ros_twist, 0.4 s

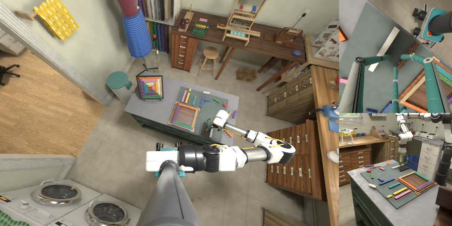R 300 -399 59, -4 4 -100, 27 96 3, 39, tips 0 -26 200, 22 12 200, -23 13 200. Base. Camera 30 -12 1166, 36 0 -93, -1 -100 -1

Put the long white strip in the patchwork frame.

twist: {linear: {x: -0.012, y: -0.057, z: -0.021}, angular: {x: -0.06, y: -0.06, z: -0.10}}
gripper: {position: 0.039}
thumb: {thumb_x: 0.000, thumb_y: 0.000, thumb_z: 0.000}
index: {index_x: 0.000, index_y: 0.000, index_z: 0.000}
middle: {middle_x: 0.000, middle_y: 0.000, middle_z: 0.000}
cmd_vel: {linear: {x: 0.000, y: 0.000}, angular: {z: 0.000}}
